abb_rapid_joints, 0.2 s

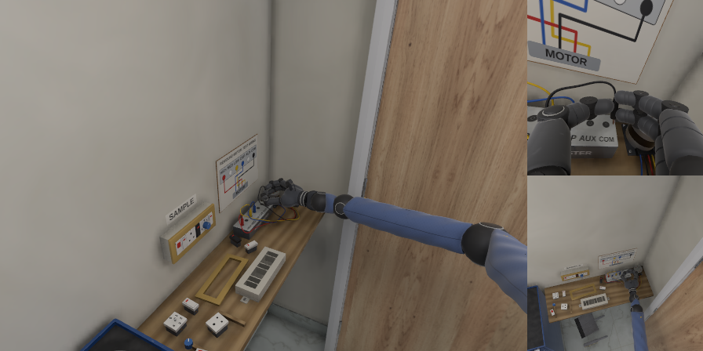R joints 66 37 -77 74 -3 -2 150, 1164 -131 971, 82 55 -17, 58 -79 22, 1, tips 0 -13 159, 15 9 160, -15 12 161. Torso joints 671. Base. Camera 55 254 1663, 84 -28 -47, -32 -95 1
MoveAbsJ [66.5,37.0,-76.7,73.6,-2.8,-2.2,149.5], vmax, fine, tool0;
g_MoveTo 1.2;
Set_thumb [0.0,-13.5,159.1];
Set_index [15.2,8.6,160.4];
Set_middle [-15.2,12.0,160.8];
Set_torso [671.1];
Set_base [0.0,0.0,0.0];

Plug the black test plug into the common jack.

MoveAbsJ [61.9,35.2,-72.8,71.3,3.5,1.5,152.0], vmax, fine, tool0;
g_MoveTo 0.4;
Set_thumb [0.0,6.0,145.5];
Set_index [15.2,-7.3,150.3];
Set_middle [-15.2,-6.0,149.8];
